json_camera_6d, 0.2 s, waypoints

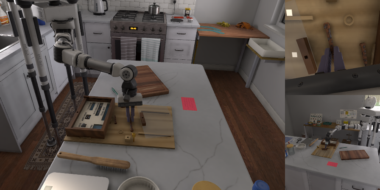R -57 114 976, 1 95 31, -99 6 -14, 8. Base. Camera 1570, 3 -84 -54
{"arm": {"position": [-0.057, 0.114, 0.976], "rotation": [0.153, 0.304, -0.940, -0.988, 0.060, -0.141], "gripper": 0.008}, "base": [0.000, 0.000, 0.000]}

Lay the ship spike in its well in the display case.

{"arm": {"position": [-0.062, 0.106, 0.970], "rotation": [0.152, 0.297, -0.943, -0.988, 0.056, -0.142], "gripper": 0.000}, "base": [0.000, 0.000, 0.000]}
